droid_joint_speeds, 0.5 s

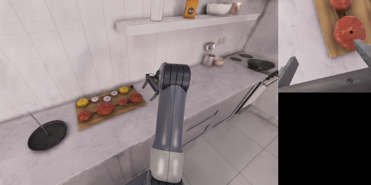R joints 36 47 60 29 77 43, 566 -239 165, 24 40 -88, 96 0 27, 110. Torso joints 579. Base. Camera 17 113 701, 69 -36 -63, -46 -89 0

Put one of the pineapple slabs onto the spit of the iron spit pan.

[-0.28, 0.38, -0.36, 0.27, -0.50, 1.27, 0.00, 0.000, 0.000, 0.000, 0.000]
